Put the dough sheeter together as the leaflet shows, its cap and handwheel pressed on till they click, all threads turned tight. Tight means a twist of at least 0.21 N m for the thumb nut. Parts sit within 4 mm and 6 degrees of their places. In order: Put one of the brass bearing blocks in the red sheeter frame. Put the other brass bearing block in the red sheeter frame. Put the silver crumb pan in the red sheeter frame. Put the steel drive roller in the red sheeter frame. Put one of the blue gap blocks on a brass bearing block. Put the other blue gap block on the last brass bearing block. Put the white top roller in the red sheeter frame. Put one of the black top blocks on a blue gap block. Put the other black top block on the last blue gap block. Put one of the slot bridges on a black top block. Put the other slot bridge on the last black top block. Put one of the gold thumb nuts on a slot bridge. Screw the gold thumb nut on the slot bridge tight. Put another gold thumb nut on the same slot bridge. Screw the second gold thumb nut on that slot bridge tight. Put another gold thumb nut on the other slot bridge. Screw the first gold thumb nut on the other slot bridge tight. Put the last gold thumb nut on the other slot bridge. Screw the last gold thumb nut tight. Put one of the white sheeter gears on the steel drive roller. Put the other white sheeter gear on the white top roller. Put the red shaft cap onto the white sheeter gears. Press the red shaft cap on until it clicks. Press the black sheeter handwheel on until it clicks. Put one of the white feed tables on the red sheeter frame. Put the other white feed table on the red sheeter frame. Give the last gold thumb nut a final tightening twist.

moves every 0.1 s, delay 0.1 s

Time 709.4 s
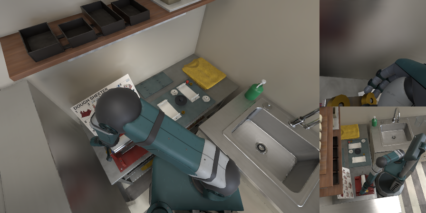C558 R419699310503598517401500515018t514531623i524562624m506565625e478565288

R500499504491514502500
R500499504491514503500i497487495
R501499504491514504500
R501499504491514504500t509535484
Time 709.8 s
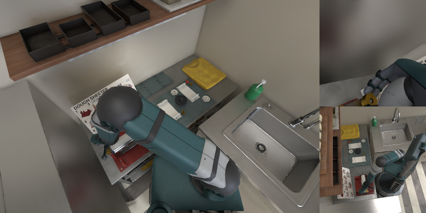C558 R418699310501600503406500534017t511531623i524559624m508565625e479565289

R501500504491514504500
R502500505492514505500
R502500505492513505500t512535484m497481492
R502500504495508503500
